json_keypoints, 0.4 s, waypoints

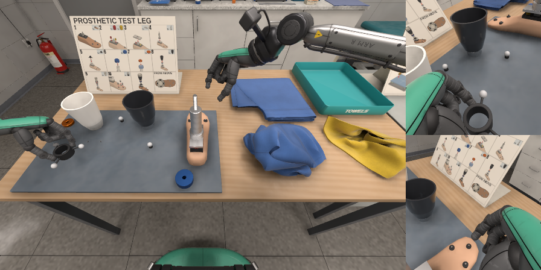R 539 -33 990, -23 41 -88, 87 49 0, 33, tips 15 13 124, 15 79 125, 6 43 74, -10 40 66, -21 39 60. L 405 394 887, -26 -39 -89, -83 55 0, 24, tips 15 -20 124, 15 -72 125, 6 -45 64, -10 -42 57, -22 -41 52. Base. Head 0 42. Camera 148 0 1266, 63 0 -77, 0 -100 0
{"right": {"points": [567.0, -81.7, 1095.9, 516.0, -45.6, 990.0, 562.3, -19.7, 989.9], "thumb": [15.2, 13.0, 124.3], "index": [15.1, 78.6, 125.5], "middle": [6.2, 43.5, 74.4], "ring": [-9.6, 40.2, 66.3], "little": [-21.2, 38.5, 59.6]}, "left": {"points": [436.1, 440.5, 993.0, 386.8, 406.4, 886.8, 423.4, 382.0, 886.7], "thumb": [15.1, -19.8, 124.2], "index": [15.1, -72.3, 125.1], "middle": [6.5, -45.0, 63.6], "ring": [-10.3, -41.6, 57.1], "little": [-21.8, -41.4, 51.7]}, "base": [0.0, 0.0, 0.000], "head": [0.000, 0.732]}

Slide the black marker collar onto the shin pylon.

{"right": {"points": [567.2, -81.7, 1095.7, 520.4, -43.3, 989.8, 558.3, -22.0, 989.7], "thumb": [15.1, 19.3, 124.3], "index": [15.1, 70.6, 125.5], "middle": [6.2, 43.7, 74.9], "ring": [-9.7, 39.6, 65.8], "little": [-21.0, 38.5, 59.6]}, "left": {"points": [458.4, 346.4, 1052.3, 406.8, 318.4, 946.7, 426.6, 297.4, 946.5], "thumb": [16.3, -33.7, 121.3], "index": [17.1, -58.1, 122.2], "middle": [6.5, -45.1, 62.6], "ring": [-10.3, -42.8, 55.9], "little": [-21.8, -41.4, 50.6]}, "base": [-0.1, 0.0, 0.000]}
